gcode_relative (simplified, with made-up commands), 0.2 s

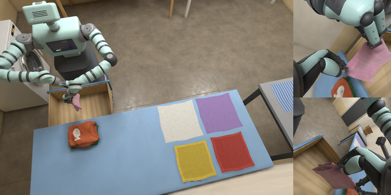R 415 -5 988, 14 -1 -99, 4 100 0, 0, tips 11 38 102, 17 46 104, 2 46 104. L 520 -6 990, 14 1 -99, -3 100 1, 0, tips 15 -35 104, 18 -47 105, 5 -43 103. Base. Camera 1139 408 2147, -42 10 -90, 22 98 0

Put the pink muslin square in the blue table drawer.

T1 G91 G1 X0.2 Y2.3 Z-0.1 A-0.2 B0.0 C0.0 S0.0
T2 G91 G1 X0.2 Y2.3 Z-0.1 A-0.2 B0.0 C0.0 S0.0
M100 (base) 0.0 0.9 0.0
